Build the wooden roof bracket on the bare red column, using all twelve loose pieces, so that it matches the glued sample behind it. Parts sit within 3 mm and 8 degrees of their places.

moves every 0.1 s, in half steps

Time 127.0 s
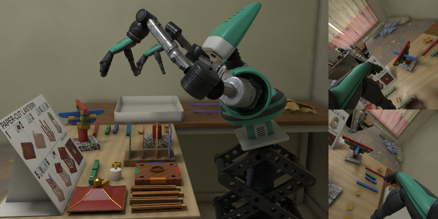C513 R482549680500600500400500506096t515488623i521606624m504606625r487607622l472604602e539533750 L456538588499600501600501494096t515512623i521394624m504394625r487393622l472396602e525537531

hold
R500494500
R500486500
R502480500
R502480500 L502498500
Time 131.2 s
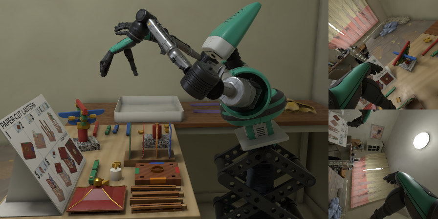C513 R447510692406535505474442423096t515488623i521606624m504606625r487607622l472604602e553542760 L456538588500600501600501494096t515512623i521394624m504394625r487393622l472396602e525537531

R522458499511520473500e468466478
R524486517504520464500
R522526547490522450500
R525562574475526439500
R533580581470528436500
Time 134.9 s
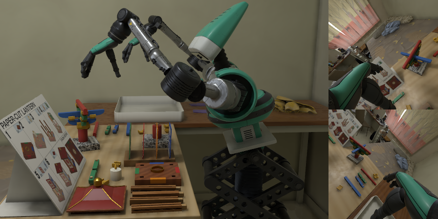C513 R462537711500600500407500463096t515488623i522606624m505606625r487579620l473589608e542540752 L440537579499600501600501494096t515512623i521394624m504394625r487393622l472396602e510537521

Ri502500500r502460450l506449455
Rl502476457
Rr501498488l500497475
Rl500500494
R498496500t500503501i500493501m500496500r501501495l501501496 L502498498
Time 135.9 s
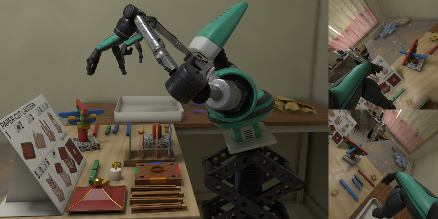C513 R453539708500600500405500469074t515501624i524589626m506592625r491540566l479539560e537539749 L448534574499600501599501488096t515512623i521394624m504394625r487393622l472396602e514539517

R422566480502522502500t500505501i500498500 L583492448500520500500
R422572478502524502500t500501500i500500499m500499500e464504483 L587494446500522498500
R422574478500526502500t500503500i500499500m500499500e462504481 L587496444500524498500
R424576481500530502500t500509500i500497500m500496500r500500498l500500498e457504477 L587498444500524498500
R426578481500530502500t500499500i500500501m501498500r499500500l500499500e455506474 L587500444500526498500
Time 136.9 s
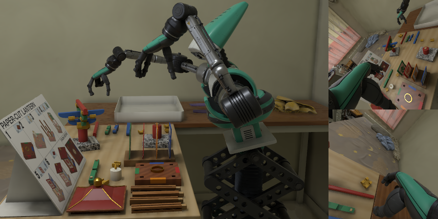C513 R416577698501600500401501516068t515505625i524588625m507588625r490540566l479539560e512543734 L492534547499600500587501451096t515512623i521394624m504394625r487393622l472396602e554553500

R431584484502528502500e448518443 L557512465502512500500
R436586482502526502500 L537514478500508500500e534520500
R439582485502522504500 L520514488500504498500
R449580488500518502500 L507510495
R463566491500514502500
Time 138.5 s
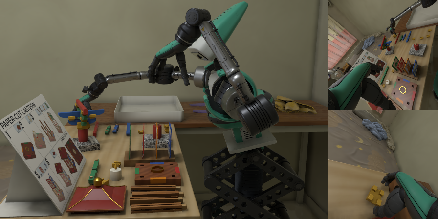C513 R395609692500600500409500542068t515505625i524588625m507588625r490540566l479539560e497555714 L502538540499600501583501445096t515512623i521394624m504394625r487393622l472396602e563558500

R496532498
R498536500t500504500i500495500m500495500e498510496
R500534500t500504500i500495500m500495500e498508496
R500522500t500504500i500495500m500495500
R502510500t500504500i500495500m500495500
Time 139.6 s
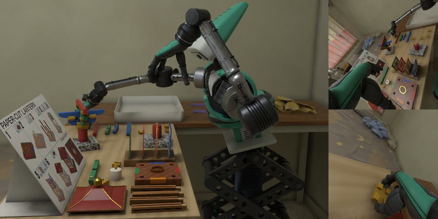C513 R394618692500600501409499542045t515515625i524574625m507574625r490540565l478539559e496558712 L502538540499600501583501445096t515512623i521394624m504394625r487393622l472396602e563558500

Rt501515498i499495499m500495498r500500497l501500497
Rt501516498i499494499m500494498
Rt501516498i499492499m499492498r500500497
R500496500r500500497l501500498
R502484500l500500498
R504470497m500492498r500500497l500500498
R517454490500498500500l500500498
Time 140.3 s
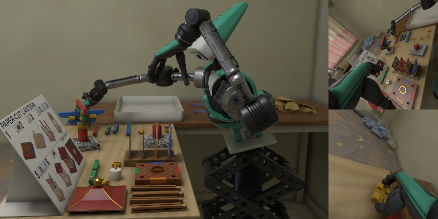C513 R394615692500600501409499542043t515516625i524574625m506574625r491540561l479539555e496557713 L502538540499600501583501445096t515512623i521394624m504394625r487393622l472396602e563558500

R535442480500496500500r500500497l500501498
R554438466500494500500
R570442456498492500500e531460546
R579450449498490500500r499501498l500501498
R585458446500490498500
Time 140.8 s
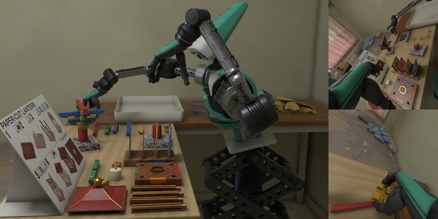C513 R409600683498600500407498537043t515516625i524574625m506574625r490540558l479540553e503548724 L502538540499600501583501445096t515512623i521394624m504394625r487393622l472396602e563558500

R587464444500488498500
R587466444498488498500r500502499l500501499
R588470442498488498500e520478519
R588474442500488496500
R590476442500488496500
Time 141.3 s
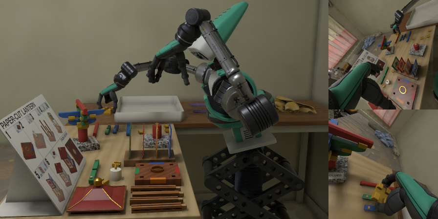C513 R432592668498600501404498527043t515516625i524574625m506574625r490542556l478542551e509543730 L502538540499600501583501445096t515512623i521394624m504394625r487393622l472396602e563558500

R590480442500488498500
R590480440498488498500
R592482441498488498500e502482496
R592484441500486498500e499480492
R592488441500488498500e494480485
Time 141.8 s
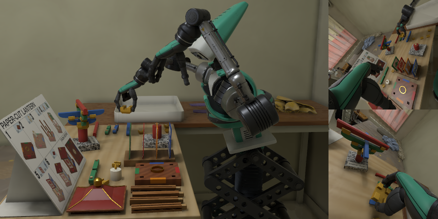C513 R456587653499600500401498515043t515516625i524574625m506574625r490543556l478542551e510539731 L502538540499600501583501445096t515512623i521394624m504394625r487393622l472396602e563558500

R592492441500488498500e489480478
R592494441500488498500e483482472
R590498440498490498500e480484463
R588502442498492498500e477482457
R577514449500492498500e475486455
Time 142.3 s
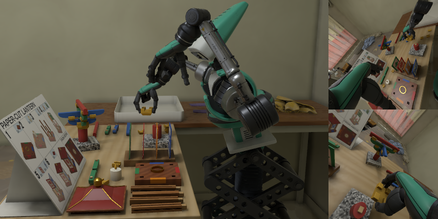C513 R480586639499600500400499506043t515516625i524574625m506574625r490543556l478542551e506534723 L502538540499600501583501445096t515512623i521394624m504394625r487393622l472396602e563558500

R561522459500494498500e477492459
R537526476
R515524492
R502516498
R500508500
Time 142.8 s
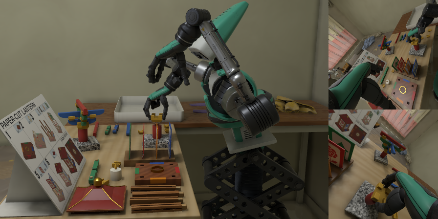C513 R489592633499600500400499504043t515516625i524574625m506574625r490543556l478542551e502534716 L502538540499600501583501445096t515512623i521394624m504394625r487393622l472396602e563558500

hold
R500500500500498500500
R500498500
hold
hold
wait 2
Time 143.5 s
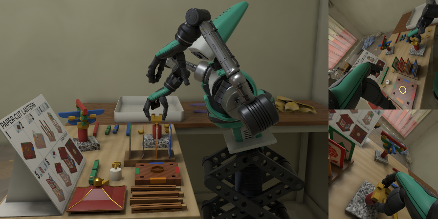C513 R489592633500600500400500503043t515516625i524574625m506574625r490543556l478542551e502535717 L502538540499600501583501445096t515512623i521394624m504394625r487393622l472396602e563558500

R502504502
R502508502
R500510502
R500508502
R500508502
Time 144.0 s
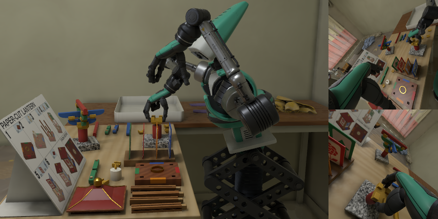C513 R489594633500600500400500503043t515516625i524574625m506574625r490543556l478542551e502536717 L502538540499600501583501445096t515512623i521394624m504394625r487393622l472396602e563558500

R500510500
R500510500
R500510500t500516497m500493498
R502506500
hold
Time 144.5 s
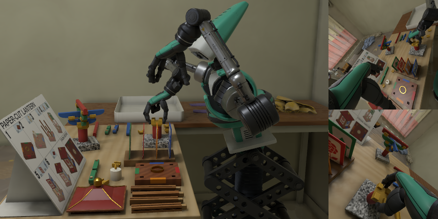C513 R489596633500600500400500503043t515516624i524574625m506574625r490543556l478542551e502537717 L502538540499600501583501445096t515512623i521394624m504394625r487393622l472396602e563558500

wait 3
R500498500500500498500t501512499i500494499m500494499
Rt500504500i500498500m500498500
Rt500499500i500501500m500501500
R500500500t500499500m500501500
Rt500498500i500502500m500502500
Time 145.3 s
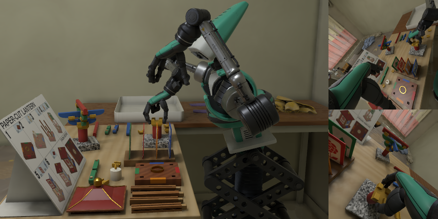C513 R489596633501600500400500503047t515514625i524575626m507576626r490543556l478542551e501537717 L502538540499600501583501445096t515512623i521394624m504394625r487393622l472396602e563558500

Rt500498500i500502500m500502500
Rt500495500i500507500m500507500r500499502l500499501
Rt500494500i500509500m500509500r500497503
Rt500496500r500498506l501498505
Rr500499504l501499504
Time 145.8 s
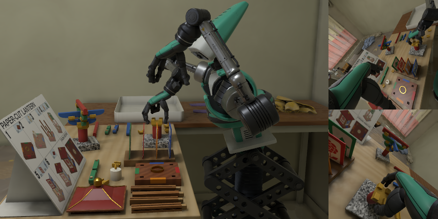C513 R489596633501600500400501503061t514508625i524584626m507585626r490540560l478540554e501537717 L502538540499600501583501445096t515512623i521394624m504394625r487393622l472396602e563558500

Rr500500503l501499506
Rr500500502
Rr500500502l500499504
Rr500500502l500500502
Rr500500502l500500501
Rr500500502
Rr500500502
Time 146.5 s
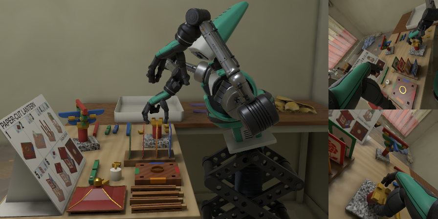C513 R489596633501600500400501503062t514508625i524585626m507585626r490540565l478539559e501537717 L502538540499600501583501445096t515512623i521394624m504394625r487393622l472396602e563558500

R500496500
R502484500
R502468500
R500450500e512474503 Le500502500
R500438500
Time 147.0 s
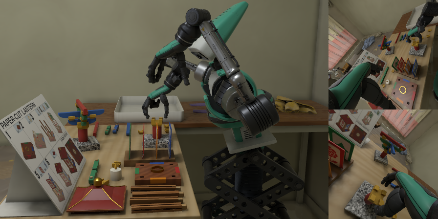C513 R489589633500600500400500503062t514508625i524585626m507585626r490540566l479539559e503534717 L502538540499600501583501445096t515512623i521394624m504394625r487393622l472396602e563558500

R500444500
R500460500
R500480500
R500492500
hold
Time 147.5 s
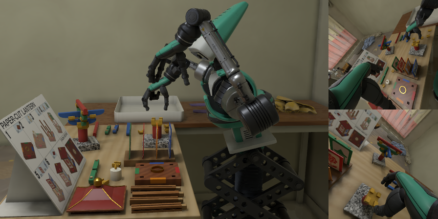C513 R489581633500600500400500503062t514508625i524585626m507585626r490540566l479539559e505531718 L502538540499600501583501445096t515512623i521394624m504394625r487393622l472396602e563558500

hold
B499500500
B493504502
B481510506
B470515510
B464518512
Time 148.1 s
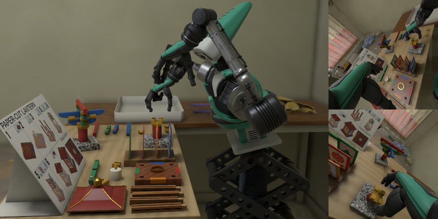C513 R495582628501600500400501501062t514508625i524585626m507585626r490540566l479539559e510531713 L510538535500600500584500446096t515512623i521394624m504394625r487393622l472396602e572558496

B464519512
B469516510
B480510507
hold
hold
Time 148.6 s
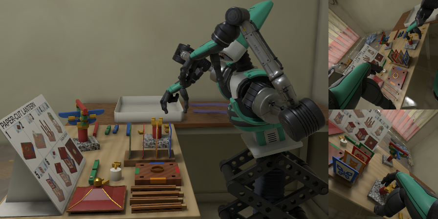C513 R509581617500600501400500498062t514508625i524585626m507585626r490540566l479539559e520531703 L527538525499600501586502449096t515512623i521394624m504394625r487393622l472396602e589558489

hold
hold
hold
hold
hold
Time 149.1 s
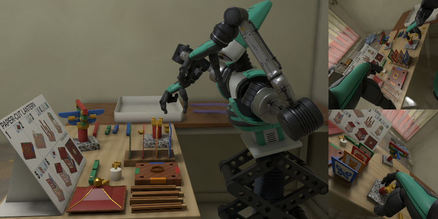C513 R508581618500600501400500498062t514508625i524585626m507585626r490540566l479539559e520531703 L526538525499600501586501449096t515512623i521394624m504394625r487393622l472396602e589558489

hold
hold
hold
hold
E487491
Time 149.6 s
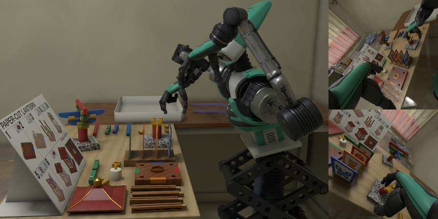C513 R508581618500600500400500498062t514508625i524585626m507585626r490540566l479539559e520531703 L526538525499600501586501449096t515512623i521394624m504394625r487393622l472396602e589558489

E466476
E446462
E443459
E459471
hold
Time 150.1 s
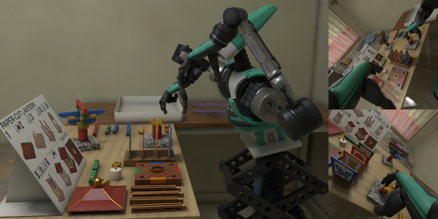C513 R508581618500600500400500498062t514508625i524585626m507585626r490540566l479539559e520531703 L526538525499600501586501449096t515512623i521394624m504394625r487393622l472396602e589558489

hold
hold
hold
hold
hold
R494488504t501502500i500497500m500496500
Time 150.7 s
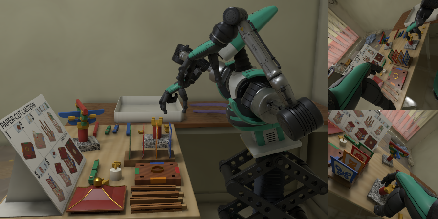C513 R508581618500600500400500498062t514508625i524585626m507585626r490540566l479539559e520531703 L526538525499600501586501449096t515512623i521394624m504394625r487393622l472396602e589558489

R487478513t501508500i500491500m500491500
R468478529t500511500i500488500m500488500
R450488546t500511500i500488500m500488500
R433498562t500510500i500488500m500488500
R424506571t500510500i500494500m500494500
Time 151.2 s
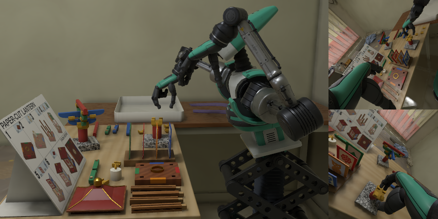C513 R496578629501600500400501498032t515521625i524569626m507568626r490540566l479539559e525534713 L526538525499600501586501449096t515512623i521394624m504394625r487393622l472396602e589558489

R420512573t500502500i500499500m500499500e537530557
R422516573t500504499i499496499m500496499r500500499
R422518573t500502500i500498500m500498500r500500501
R422522573t500503499m500498499r499500500
R422524571500498502500t500508498i500497499m499497498r500500499l500500499
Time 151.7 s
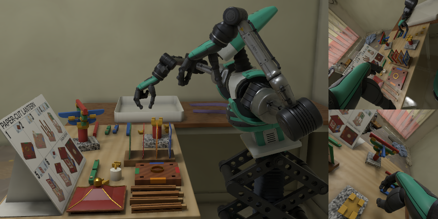C513 R474583647501600500400501498024t515527624i524566626m507565625r490540566l479539559e533543725 L526538525499600501586501449096t515512623i521394624m504394625r487393622l472396602e588558489

R422524571t500501500i500499500m500499500r500501500l501500500e520518520
R422526571t500500501i500501500m500501501r500500501
R423528569r500500501l500500501
R423532569i500501500
R423532569
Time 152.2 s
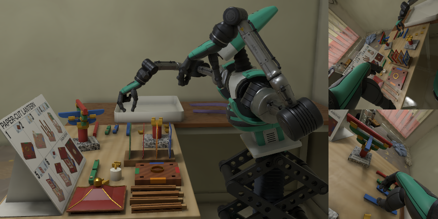C513 R453591665501600500400501497023t515528625i524566625m507566625r490540566l478539560e535548729 L526538525499600501586501449096t515512623i521394624m504394625r487393622l472396602e589558489

R423534569
R425536566
R427538564e485510489
R429542562500498502500
R438542551
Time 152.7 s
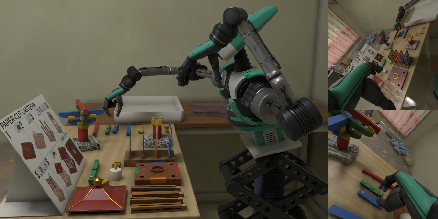C513 R433601683501600500400501496023t515528625i524566625m507566625r490540566l478539560e532552727 L526538525499600501586501449096t515512623i521394624m504394625r487393622l472396602e588558489

R453542540
R472536522
R487528509
R494516500
hold
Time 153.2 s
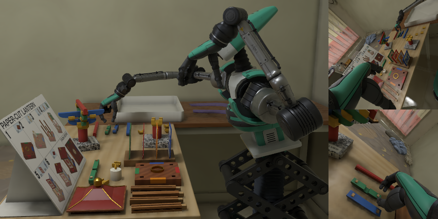C513 R427609687500600500400500496023t515528625i524566625m507566625r490540566l478539560e529556724 L526538525499600501586501449096t515512623i521394624m504394625r487393622l472396602e588558489

hold
hold
hold
R500506500
R500516500500500502500
R500526500
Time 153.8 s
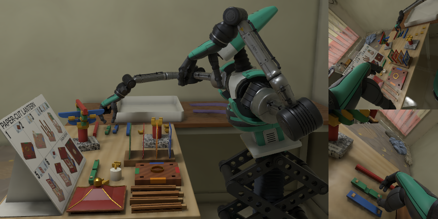C513 R427610687500600500400500496023t515528625i524566625m507566625r490540566l478539560e529557724 L526538525499600501586501449096t515512623i521394624m504394625r487393622l472396602e588558489

R500530500
R500524500
R500518500
R502510500
hold
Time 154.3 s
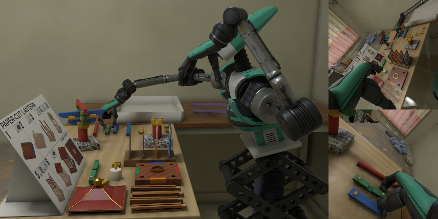C513 R427616687499600500400499496023t515528625i524566625m507566625r490540566l478539560e529559724 L526538525499600501586501449096t515512623i521394624m504394625r487393622l472396602e588558489

hold
hold
Rt500506500i500495500m500495500
hold
Rt500506500i500495500m500494500
Rt500506500i500495500m500494500
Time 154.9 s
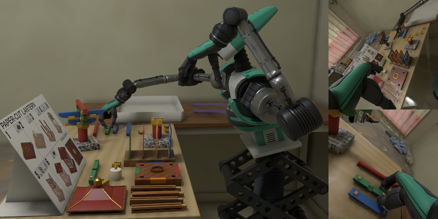C513 R427616687499600500400499496014t515532625i524561626m507561626r490540566l478539560e529559724 L526538525499600501586501449096t515512623i521394624m504394625r487393622l472396602e588558489

Rt500504499i500498500m500498499
Rt501512496i499495498m499495497r500500498l501500498
Rt502519493i498492497m499492496r500500497
Rt502520492i498491496m499491495l501500497
Rt502520493i498490497m500490496r500500497
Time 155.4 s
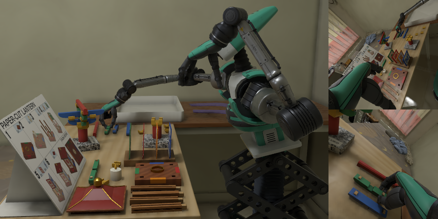C513 R427616687499600500400499496011t515535624i523561625m506560625r490540564l479539557e529559724 L526538525499600501586501449096t515512623i521394624m504394625r487393622l472396602e588558489

Rr500500497l501500497
Rr500500497
Rr500500497l500500498
Rr500500497l500500498
Rr500498498
hold
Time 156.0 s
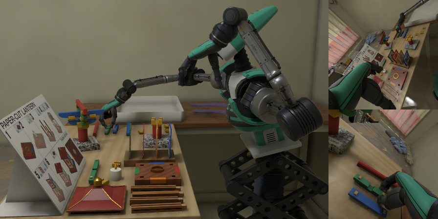C513 R427616687499600500400499496011t515535624i523560626m507560625r490539559l479539553e529559724 L526538525499600501586501449096t515512623i521394624m504394625r487393622l472396602e588558489

hold
hold
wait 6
R502484498
R506470496e502482502
R519454486500502500500
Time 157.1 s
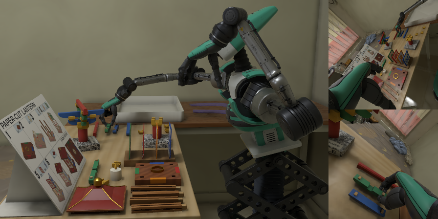C513 R428613687499600500400499496011t515535624i523560626m507560625r491538559l479539553e529557724 L526538525499600501586501449096t515512623i521394624m504394625r487393622l472396602e589558489

R536446475
R555440461500502500500
R566440450
R574444446500502498500
R576448444
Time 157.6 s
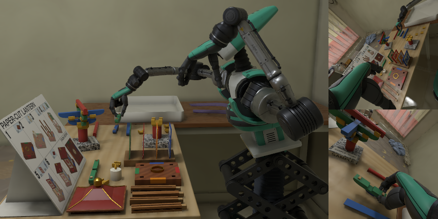C513 R444597675499600500400499498011t515535624i523560626m507560625r491538559l479539553e535552729 L526538525499600501586501449096t515512623i521394624m504394625r487393622l472396602e589558489

R578450443500504498500e517478511
R579456441e513478507
R581458439500502498500e508476501
R581458439500502498500
R583462439500502498500
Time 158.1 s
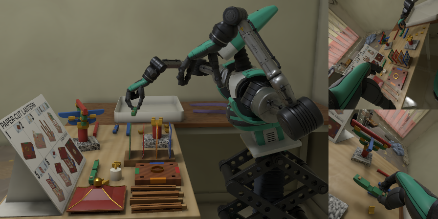C513 R466586660499600500400499501011t515535624i523560626m507560625r491538559l479539553e539547731 L526538525499600501586501449096t515512623i521394624m504394625r487393622l472396602e589558489

R583468437500502498500
R581472437500502498500
R581478437500502498500
R574494446500502498500e480480480
R559510457e482482481
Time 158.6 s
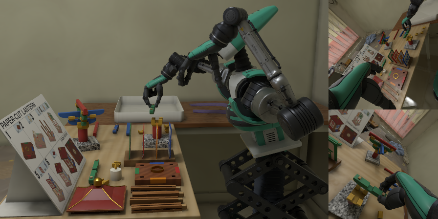C513 R485581646499600500400499503011t515535624i523560626m507560625r491538559l479539553e536542728 L526538525499600501586501449096t515512623i521394624m504394625r487393622l472396602e589558489

R534520473
R513522489
R504516498
hold
R500500500
hold
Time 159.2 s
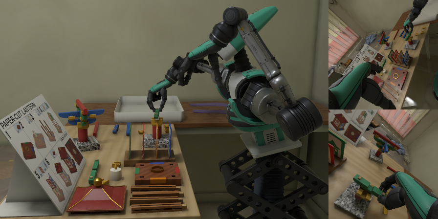C513 R490585643499600501400499503011t515535624i523560626m507560625r491538559l479539553e534542726 L526538526499600501586501449096t515512623i521394624m504394625r487393622l472396602e588558489

hold
R500500500
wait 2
R502502500498500500500
R502504500496498502500
R502508500496498504500
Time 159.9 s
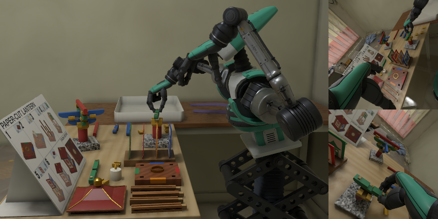C513 R490586643499600499400499502011t515535624i523560626m507560625r491538559l479539553e534542727 L526538525499600501586501449096t515512623i521394624m504394625r487393622l472396602e588558489

R502510502496498504500
R502510500498498504500
R502510500
R500510500
R500510500
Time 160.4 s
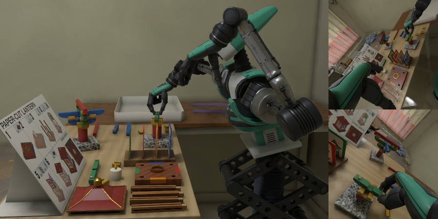C513 R490589643496600498400496501011t515535624i523560626m507560625r491538559l479539553e535544728 L526538525499600501586501449096t515512623i521394624m504394625r487393622l472396602e588558489

R500510500
R500510500
R500506500
hold
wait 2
Rt501510497i499495498m500495498
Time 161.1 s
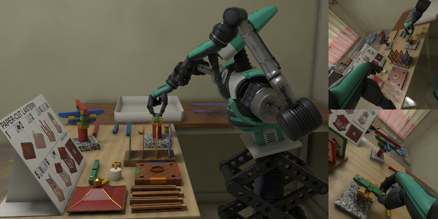C513 R490591643496600498400496501011t515535624i523560626m507560625r491538559l479539553e535545728 L526538525499600501586501449096t515512623i521394624m504394625r487393622l472396602e588558489

Rt500499500i500499500m500499500
Ri500501500m500501500
Rt500499500i500502500m500502500
Rt500499500i500503500m500503500
Rt500498500i500503500m500503500
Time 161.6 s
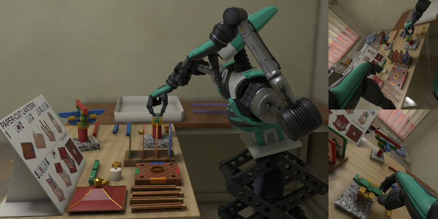C513 R490591643496600498400496501015t515532625i523563626m507562626r491538559l479539553e535545728 L526538525499600501586501449096t515512623i521394624m504394625r487393622l472396602e588558489

Rt500491500i500508500m500508500r500501503l500500502
R500498502t500489500i500509500m499509500l500500503
R500486502r500500503l500499503
R500472502t500496500r500501504l501499503
R491458509l500500502
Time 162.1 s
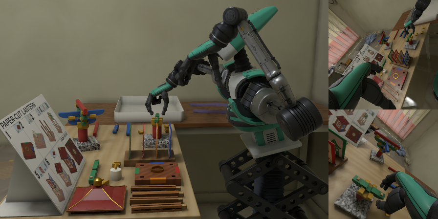C513 R490589643496600498400496501035t515522625i523572626m506572626r491538562l479539556e535544728 L526538525499600501586501449096t515512623i521394624m504394625r487393622l472396602e588558489

R476454522l500500502
R455468544
R437490561500500498500r499501501l500500502e530508524
R428508572e528512520
R426516572
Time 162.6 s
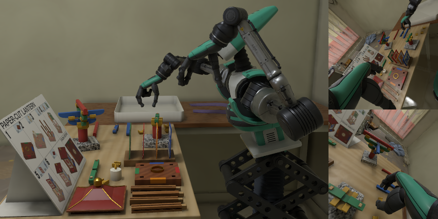C513 R477582655498600498400498501036t515521625i523573626m506572626r490540565l479539559e541545732 L526538525499600501586501449096t515512623i521394624m504394625r487393622l472396602e589558489

R426524570502498500500r500500501
R425528568502498500500
R427532568
R429534568502500500500
R431538568
